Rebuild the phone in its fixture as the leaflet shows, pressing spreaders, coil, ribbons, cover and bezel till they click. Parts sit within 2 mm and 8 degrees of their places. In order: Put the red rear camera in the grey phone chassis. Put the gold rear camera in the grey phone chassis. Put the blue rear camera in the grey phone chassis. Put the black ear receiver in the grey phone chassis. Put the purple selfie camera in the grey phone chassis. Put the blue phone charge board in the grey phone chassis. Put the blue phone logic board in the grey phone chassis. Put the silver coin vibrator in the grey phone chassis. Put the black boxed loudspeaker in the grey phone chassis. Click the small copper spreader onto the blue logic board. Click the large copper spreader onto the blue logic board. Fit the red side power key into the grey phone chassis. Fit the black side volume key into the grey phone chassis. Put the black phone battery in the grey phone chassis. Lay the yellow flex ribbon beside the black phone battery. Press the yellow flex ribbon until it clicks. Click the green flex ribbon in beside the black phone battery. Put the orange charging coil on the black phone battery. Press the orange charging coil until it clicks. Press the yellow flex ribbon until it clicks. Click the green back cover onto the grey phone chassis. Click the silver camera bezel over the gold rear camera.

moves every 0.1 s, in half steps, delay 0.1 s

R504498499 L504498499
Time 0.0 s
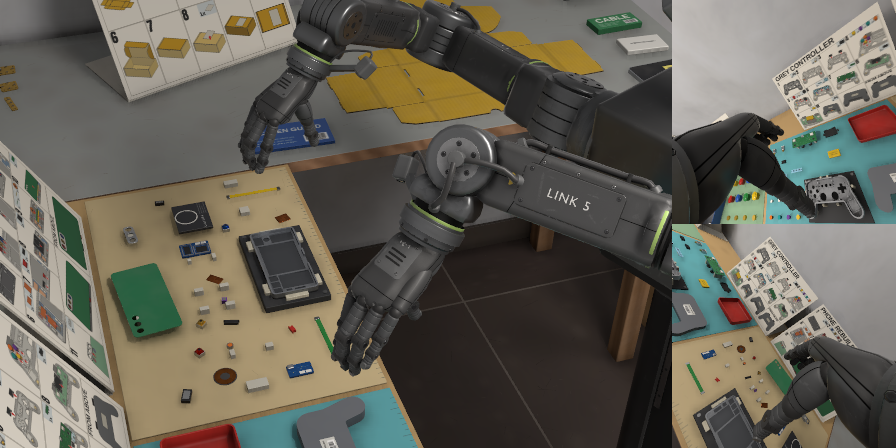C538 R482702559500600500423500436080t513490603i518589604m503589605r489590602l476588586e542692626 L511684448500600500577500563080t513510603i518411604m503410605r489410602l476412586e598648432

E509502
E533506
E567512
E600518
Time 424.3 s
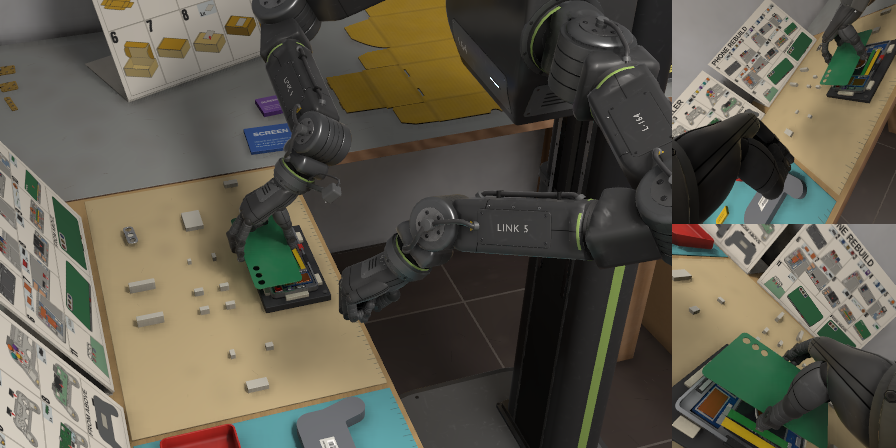C538 R475755573500600499404500471068t513497605i520579605m505577605r492536547l482535542e478689651 L509737512500600500600500491000t518463567i514459605m505463563r491467556l481468550e593665476

R521514515e490466480
R506514506e495482482
R501512503e497486484
R502508501e497490489
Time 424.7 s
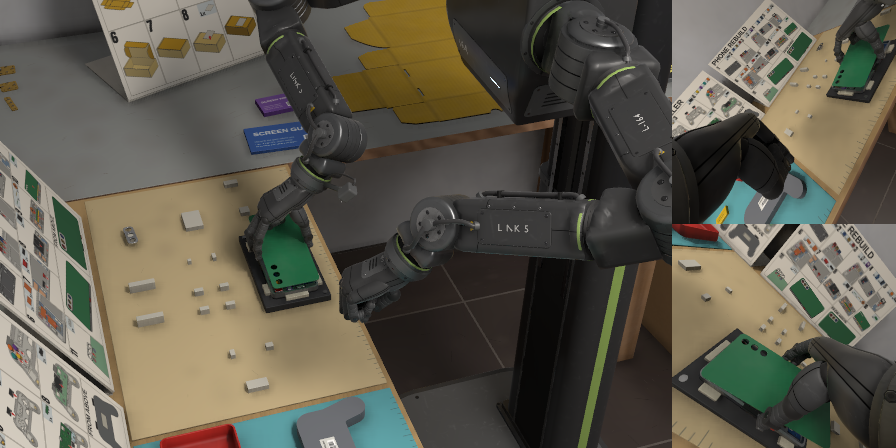C538 R478757575501600500404501472067t513497605i521579606m505576605r492536547l482535542e476684648 L509737512500600500600500491000t518463567i514459605m505463563r491467556l481468550e593665476

hold
hold
hold
R499500504494502500500t501509501i499492500m499500500
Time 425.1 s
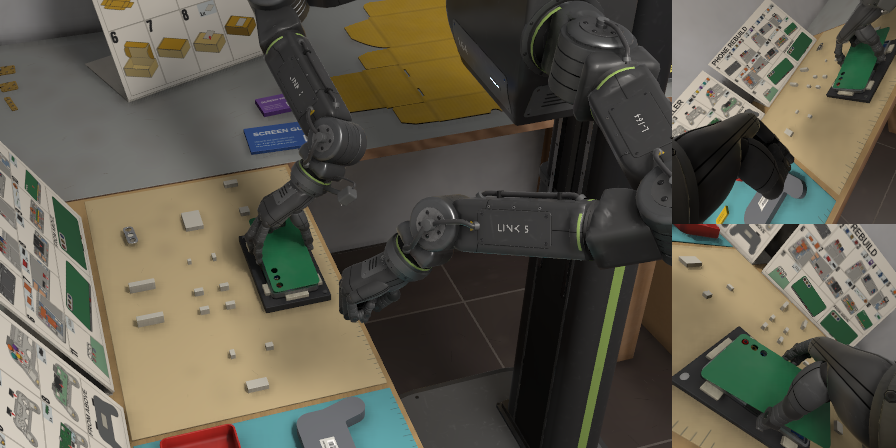C538 R479758575502600501404502472067t513497605i521579606m505576605r492536547l482535542e476684647 L509737512500600500600500491000t518463567i514459605m505463563r491467556l481468550e593665476

R499502504488504498500e499498510
R501502504488504498500
R501500503492502500500t500507501i499494501
Rt500505501i499495501m501501500
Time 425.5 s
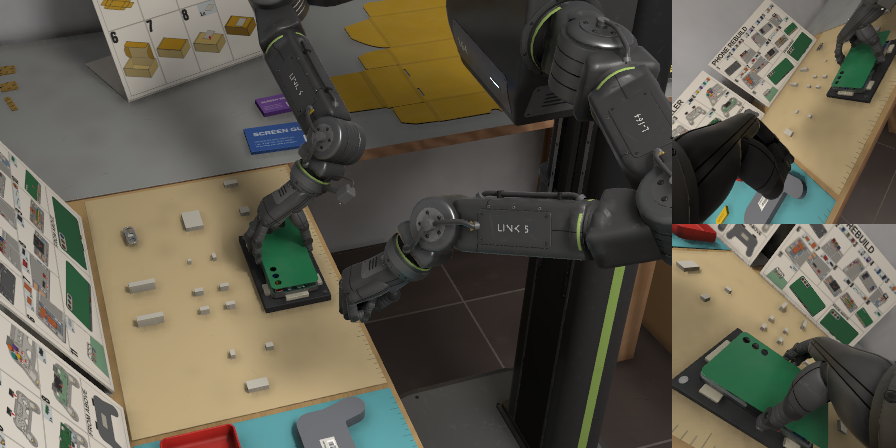C538 R478759575502600495403501474067t513497605i520578605m505576605r492536547l482535542e476684649 L509737512500600500600500491000t518463567i514459605m505463563r491467556l481468550e593665476

Rt500503501i499496501m501502500r500500501l500500501
Ri500495501m501500500r500499502l500499502
Rt500508501i500493500m500498500
R501500503t501512501i500492500m500496499l501500500
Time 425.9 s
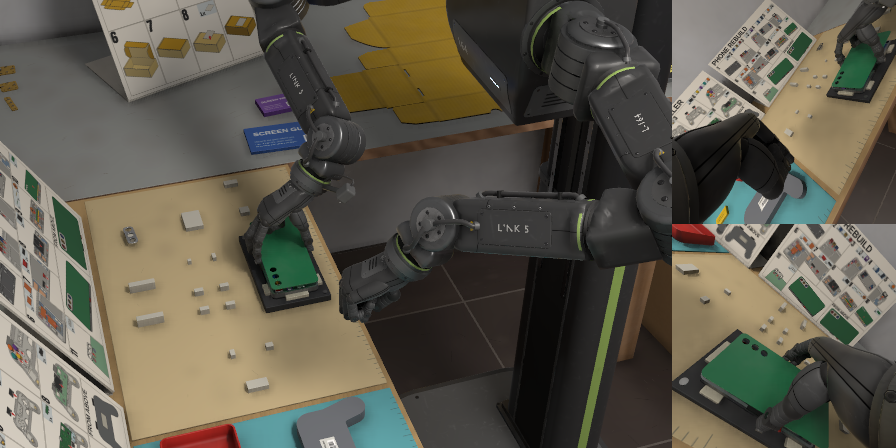C538 R478759574502600494403501474069t512496605i520579606m506577605r492535548l482534544e476684649 L509737512500600500600500491000t518463567i514459605m505463563r491467556l481468550e593665476

R501502503r500501499
R499504502501500503500i499492501m500497500l500501499
R500506500t501507501i499493501m500500501
R502506501t500504501i499494501m500502501
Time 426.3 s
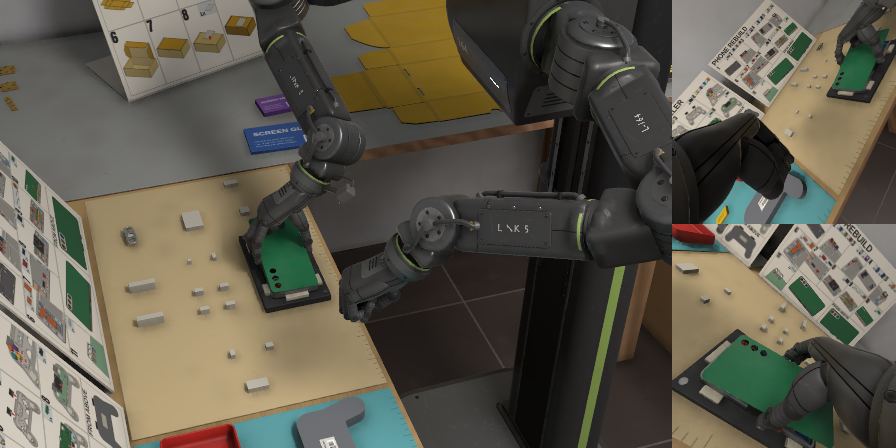C538 R478759574502600495403500474065t513498605i520579605m505575605r492536548l482535543e476684648 L509737512500600500600500491000t518463567i514459605m505463563r491467556l481468550e593665476

R502504501500500500500t500503500i499495500r500500501l501499501
Rt500502500i500498500m500501500l500500501
Rt500501500i500501500m500499500r500500499l500501500
Ri500502500m500501500r500500499l500501499
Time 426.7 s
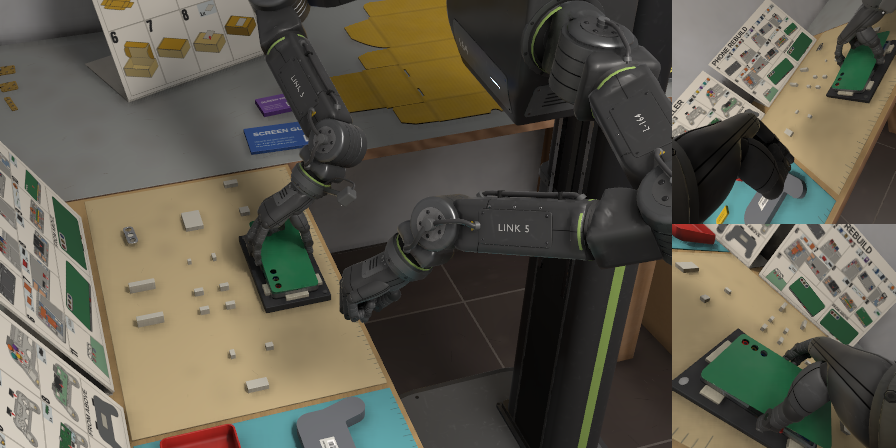C538 R478760574501600495403499474068t512496604i520579605m505575605r492536549l482535544e476684648 L509737512500600500600500491000t518463567i514459605m505463563r491467556l481468550e593665476

Rt500500501i500502500
Rt500499500i500502500m500503500
hold
Rm500503501
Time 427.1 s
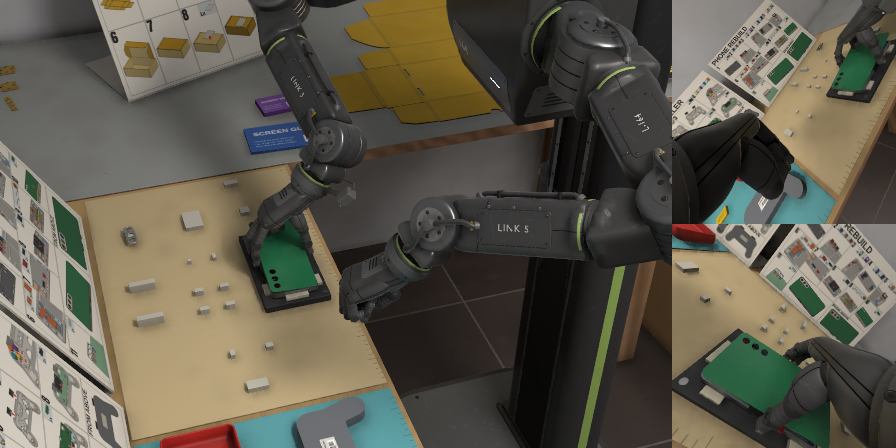C538 R478760574501600495403500474071t512496605i520582605m505576604r492536548l482536543e476684648 L509737512500600500600500491000t518463567i514459605m505463563r491467556l481468550e593665476

Rt500501500r500500501l500499501
Rt500497500i500505500m500507501
Rt500495499i500503500m500511500r500500501l501498502
Ri500504500r500497503l500499502
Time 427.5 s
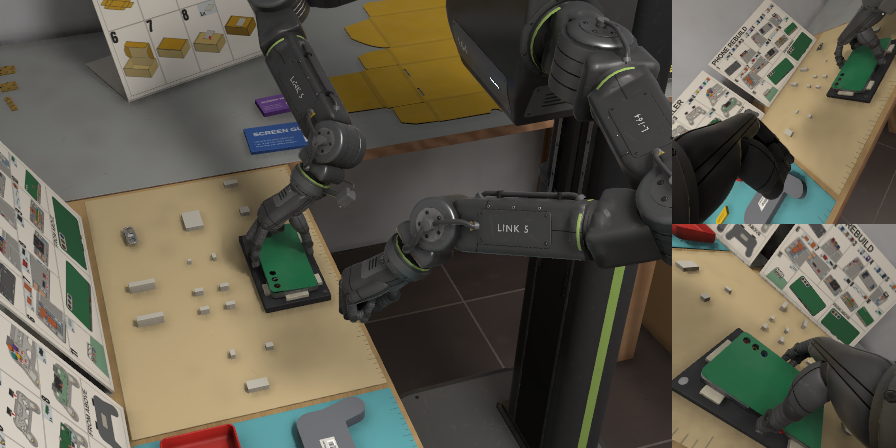C538 R478760574501600495403500474078t512494604i520586605m505583606r492536548l482535544e476684648 L509737512500600500600500491000t518463567i514459605m505463563r491467556l481468550e593665476

Rt500499500m500503500r500498504l501498503
Rm500499500l500499505
Rr500500502
R501492504r500500502
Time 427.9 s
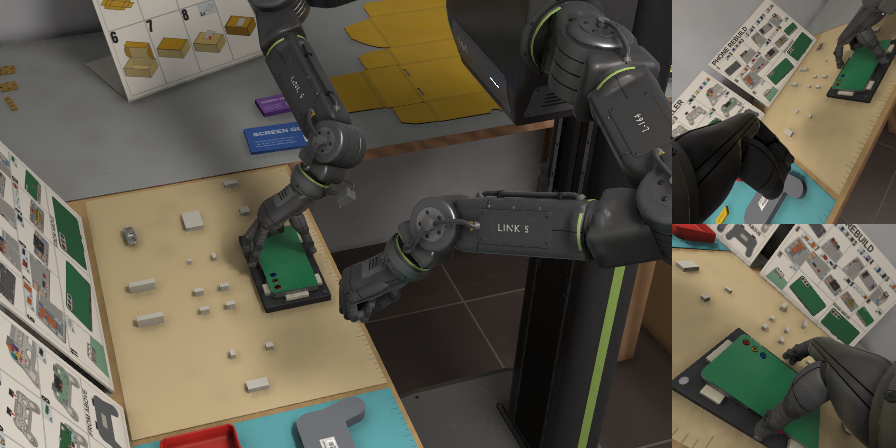C538 R478760574501600495403500474080t512491604i520588605m505588605r492534552l482532548e476684648 L509737512500600500600500491000t518463567i514459605m505463563r491467556l481468550e593665476

R502480507e494478498
R501468511504498501500r500500502e490456493
R501462517508494502500e488438486
R498468518510494503500e489442488
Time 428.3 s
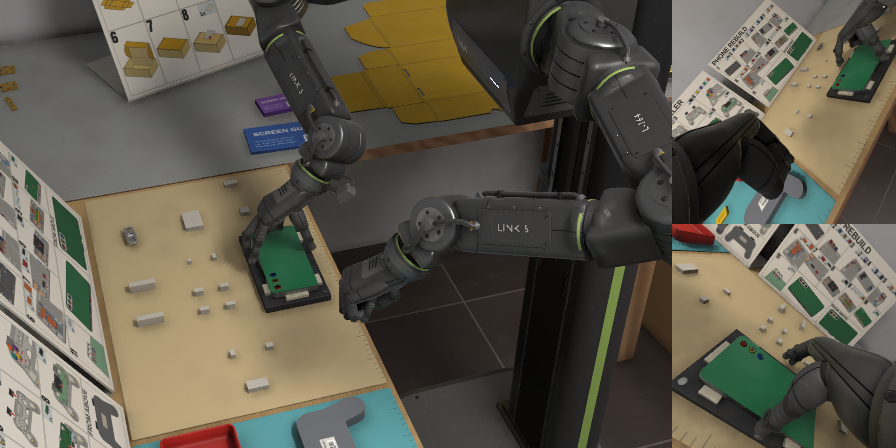C538 R478757575501600496404500473080t512491604i520588605m505588605r492534555l482533550e475679647 L509737512500600500600500491000t518463567i514459605m505463563r491467556l481468550e593665476

R500480513508494502500e493460489
hold
hold
hold
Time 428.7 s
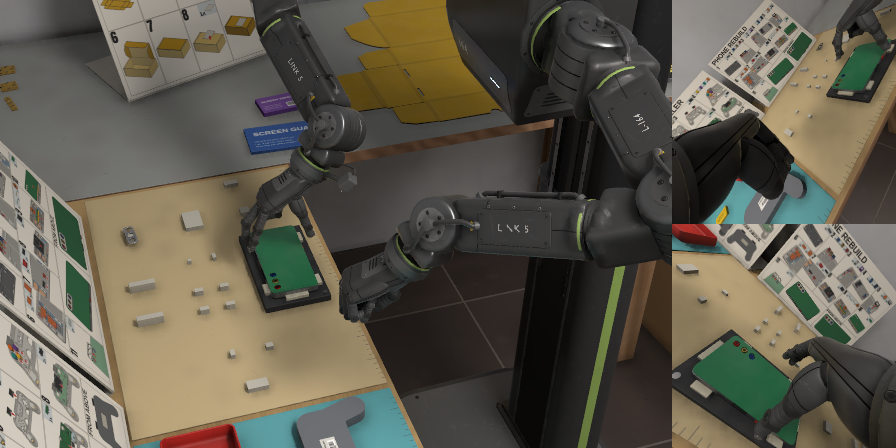C538 R478754577500600500404500471080t512491604i520588605m505588605r492534555l482533550e474674646 L509737512500600500600500491000t518463567i514459605m505463563r491467556l481468550e593665476

R501498503
R501500503t500504501i500496501m500498500
R502508494t500510501i500490501m500492500
R504516489t500513500i500487500m500488500
R505524485t500510500i500490500m500488500
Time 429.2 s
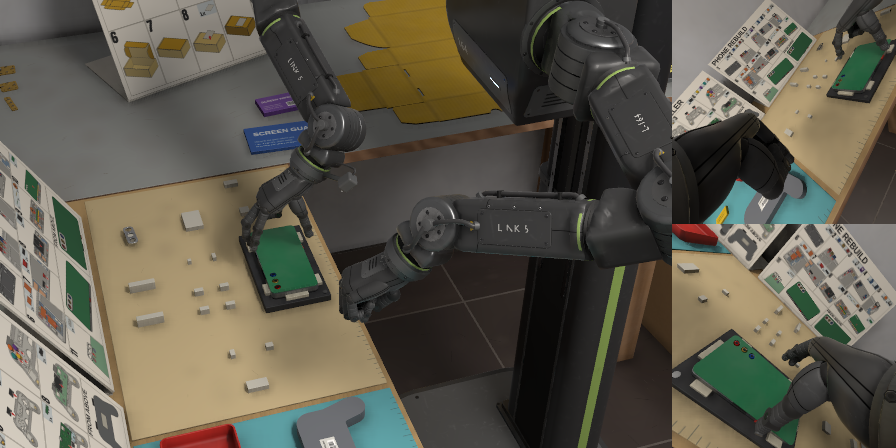C538 R478754576500600500404500470070t512499605i520580606m505582605r492534555l482533550e474675645 L509737512500600500600500491000t518463567i514459605m505463563r491467556l481468550e593665476

R506526487t500509500i500490500m500488500
R504524493t500511500i500489500m500488500
R503518499t500512500i500490500m500488500
R502514501t500510500i500489500m500488500
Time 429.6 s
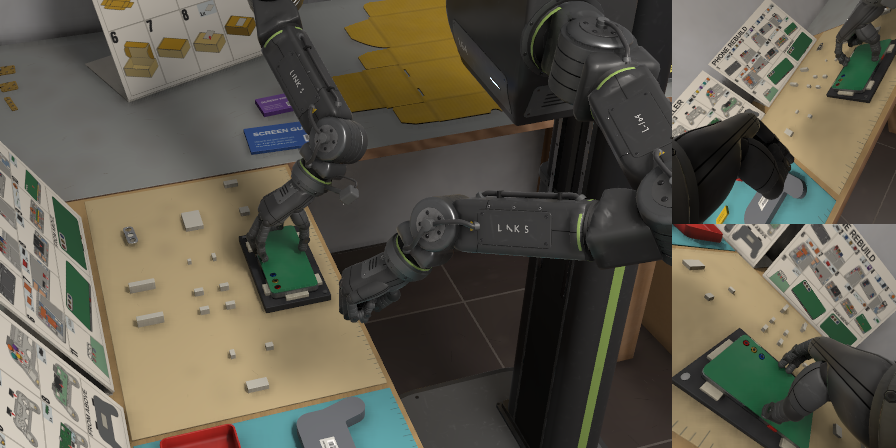C538 R479759574500600500404500471042t512512605i520566606m505567606r492534555l482533550e475678643 L509737512500600500600500491000t518463567i514459605m505463563r491467556l481468550e593665476

R501512503t500510500i500491500m500489500
Rt501510500m500494500
Rt501506499i500493499m500496499
R499506502t501509499m500498500
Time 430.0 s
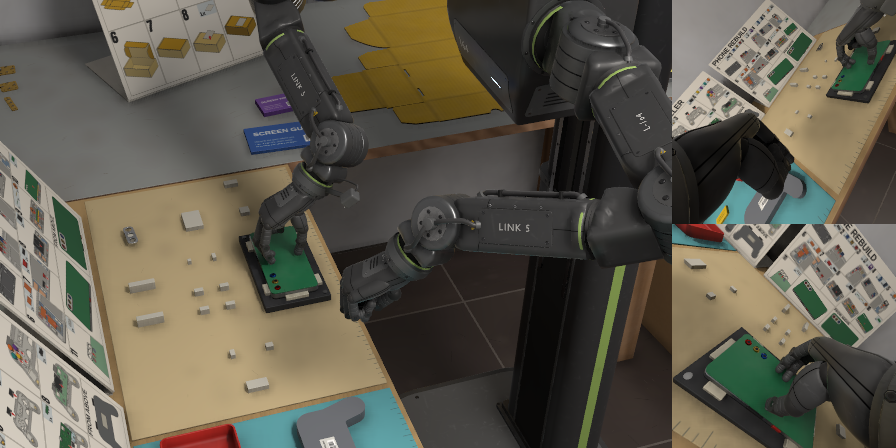C538 R479759574500600500404500470027t512516606i520558606m505555606r492534555l482533550e475678643 L510737512500600500600500491000t518463567i514459605m505463563r491467556l481468550e593665476

R497500503t502512498i499495499m500496499
R499494502t502520495i499493498m500493497r500500498l501500498
R497486503t503526492i498490497m499490496
R500478506t502516494m499494497r500500497e497484503
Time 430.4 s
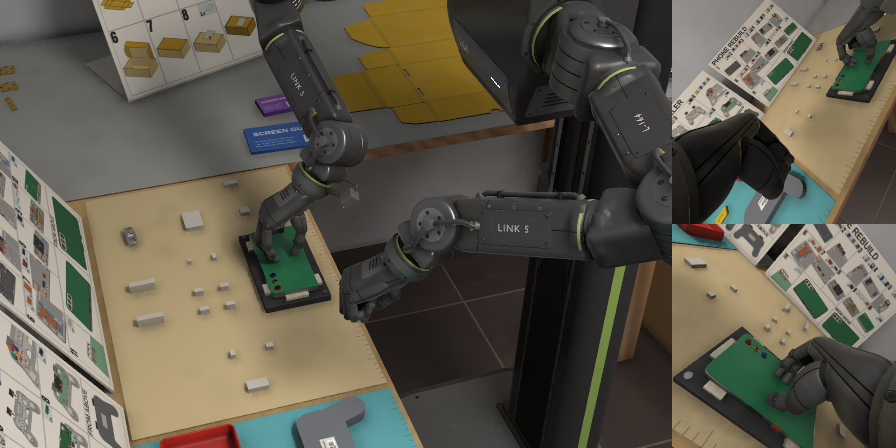C538 R479759574500600500404500470006t513531602i519550604m505549603r492534554l482533549e475678643 L509737512500600500600500491000t518463567i514459605m505463563r491467556l481468550e593665476

R500474515t499490504i501505502m500506503r500500502l500500501e495476511
R500474519t499486505r500500502
R498476518
R498484514r500500501l500500501
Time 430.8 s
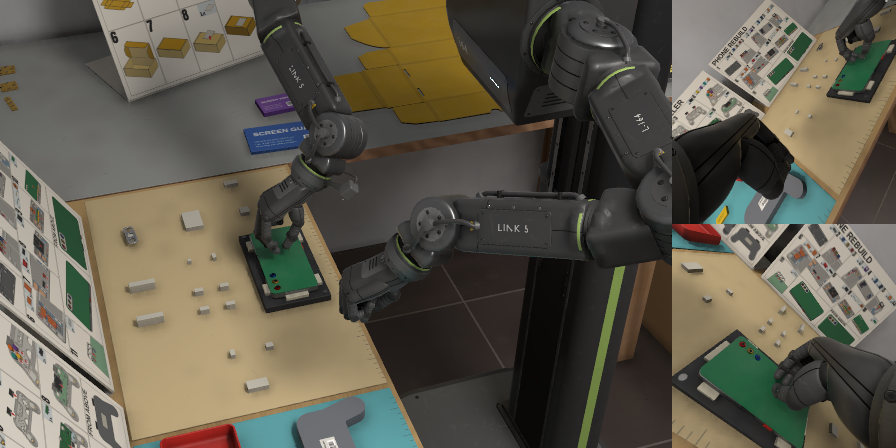C538 R478755576500600500404500471012t513528604i520552605m505552605r492533555l482533549e474675645 L509737512500600500600500491000t518463567i514459605m505463563r491467556l481468550e593665476

Ri500501500
R501496504
hold
hold
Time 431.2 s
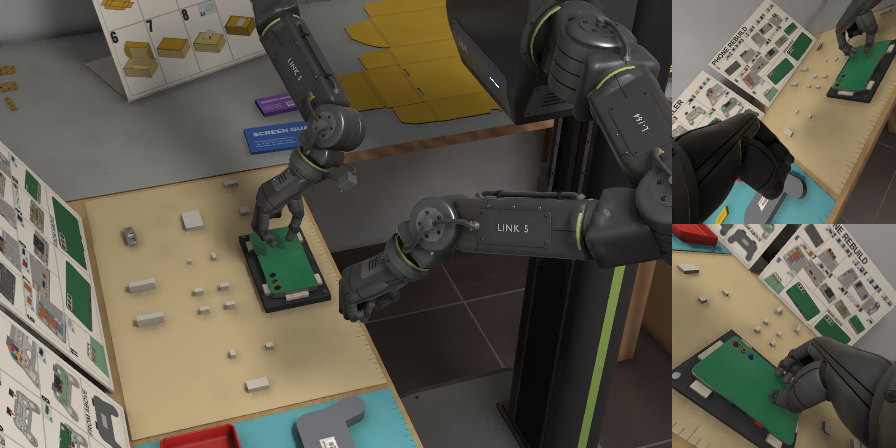C538 R478753577500600500404500471015t513525604i520554605m505553605r492533555l482533550e474674646 L509737512500600500600500491000t518463567i514459605m505463563r491467556l481468550e593665476

Rt500499500i500502500
Rt499492502i499511502m500494495
Rt499480502i497522502m499484480
Rt500471500i496526500m500484466
Rt501476498i495522497m500492467
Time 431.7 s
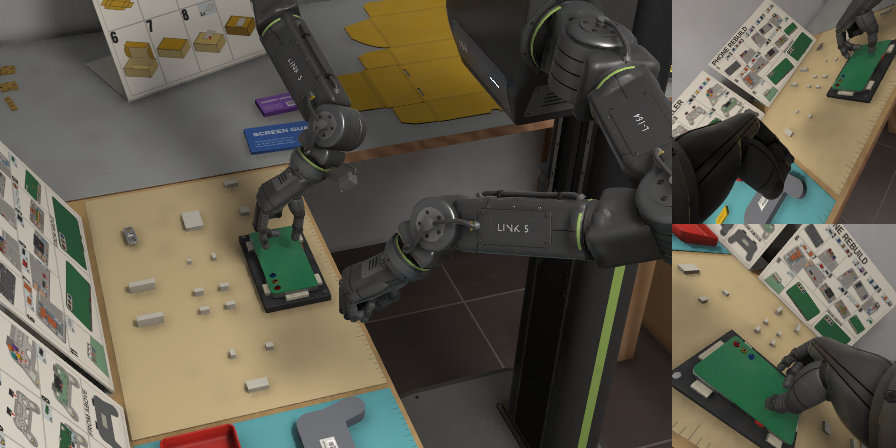C538 R478753577500600500404500471037t512506607i517575608m504537584r492533555l482533550e474674646 L509737512500600500600500491000t518463567i514459605m505463563r491467556l481468550e593665476

Rt500483496i495514496m501499482
Rt500492498m501499493
Rm500500496
hold
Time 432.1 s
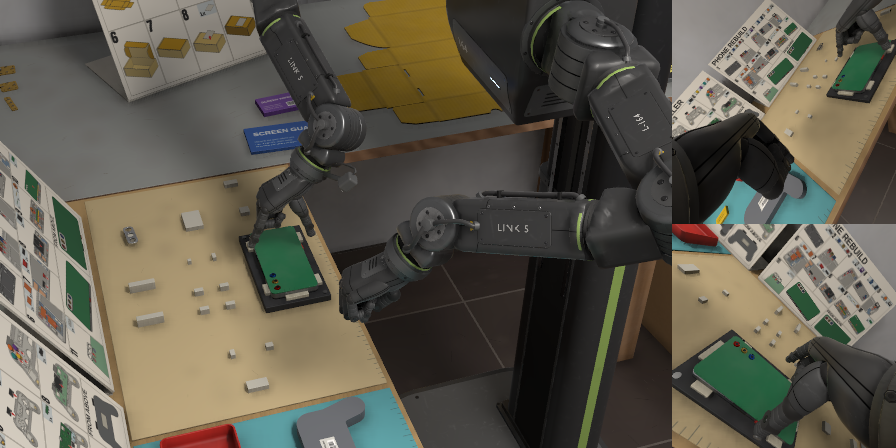C538 R478753577500600500404500470059t513490603i513587604m505535564r492533555l482533550e474674646 L509737512500600500600500491000t518463567i514459605m505463563r491467556l481468550e593665476

Rm500501498
R492500506t500505501i500494500
R476500511500502500500t500509500i500488494
R448502519t500511495i500488491
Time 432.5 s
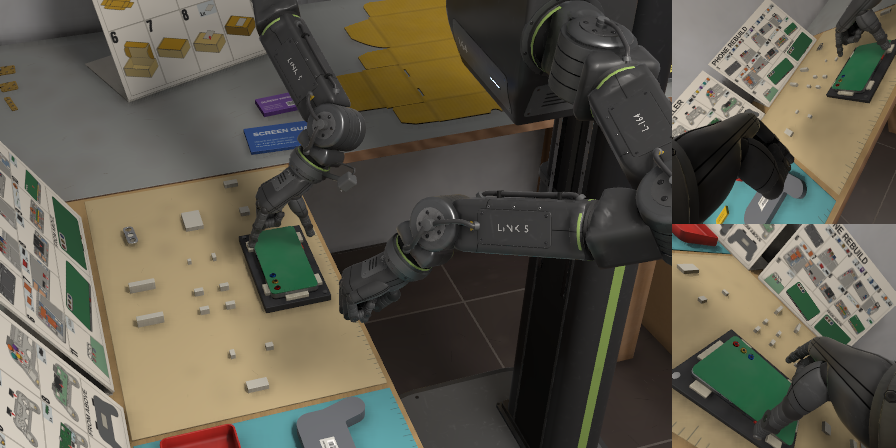C538 R477754577500600500404500471050t513495604i512579604m505536562r492533555l482533550e474674647 L509737512500600500600500491000t518463567i514459605m505463563r491467556l481468550e593665476

R418504529t500513488i500489487e497486537
R392504536500502500500t500511488i501490492e497482543
R375506538500504500500t500511491i501490496e498484539
R366504540t501511496i501491499e499488535
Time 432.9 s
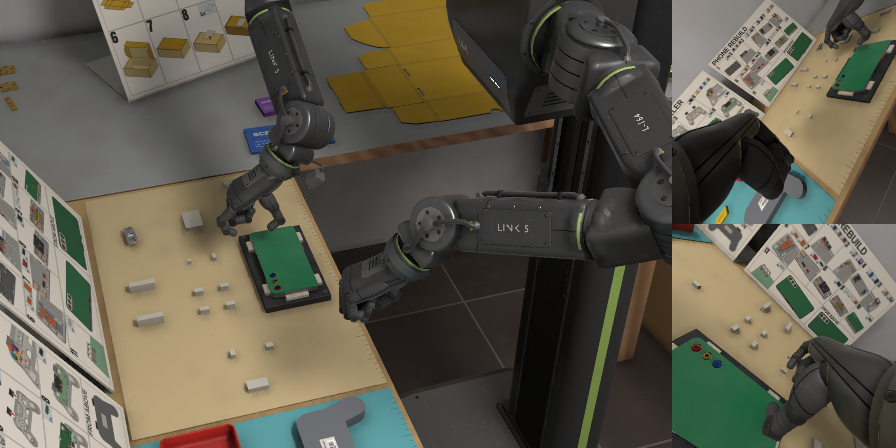C538 R461755582500600501404501472027t513510592i513565592m505536562r492533555l482533550e474671653 L509737512500600500600500491000t518463567i514459605m505463563r491467556l481468550e593665476

R363504543499504502500t501509499i501495500e500490527
R360502544t501509500i500495500e500492519
R358502546497504501500t500501500i500499499e501496511
R360500544t500500499i501495498m500500499r500501499l500500499e500504500
